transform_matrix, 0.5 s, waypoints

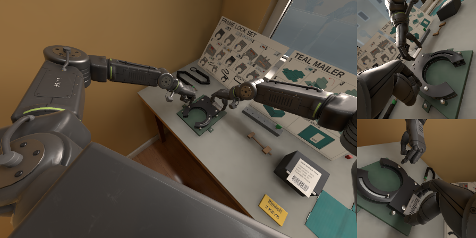R 576 14 850, 0 -1 -100, 47 88 -1, 51, tips 13 6 105, 20 70 105, 5 70 105, -8 35 47, -18 35 43. L 533 151 848, 7 -10 -99, -54 83 -12, 0, tips 17 -37 67, 15 -40 104, 5 -37 63, -8 -34 56, -19 -32 50. Base. Camera 118 29 1367, 49 22 -84, 40 -91 0
right matrix: -0.885 0.466 -0.005 0.576 0.466 0.885 -0.005 0.014 0.002 -0.007 -1.000 0.850; gripper: 0.051; thumb: 0.013 0.006 0.105; index: 0.020 0.070 0.105; middle: 0.005 0.070 0.105; ring: -0.008 0.035 0.047; little: -0.018 0.035 0.043
left matrix: -0.839 -0.540 0.066 0.533 -0.544 0.832 -0.104 0.151 0.001 -0.124 -0.992 0.848; gripper: 0.000; thumb: 0.017 -0.037 0.067; index: 0.015 -0.040 0.104; middle: 0.005 -0.037 0.063; ring: -0.008 -0.034 0.056; little: -0.019 -0.032 0.050
base: 0.000 0.000 0.000

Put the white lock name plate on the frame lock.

right matrix: -0.889 0.458 0.002 0.593 0.458 0.889 -0.003 0.056 -0.003 -0.001 -1.000 0.837; gripper: 0.036; thumb: 0.014 0.022 0.104; index: 0.019 0.062 0.105; middle: 0.005 0.063 0.104; ring: -0.008 0.035 0.048
left matrix: -0.839 -0.540 0.066 0.533 -0.544 0.832 -0.105 0.151 0.002 -0.124 -0.992 0.848; thumb: 0.018 -0.037 0.068; index: 0.015 -0.041 0.104; ring: -0.009 -0.034 0.056; little: -0.019 -0.033 0.051
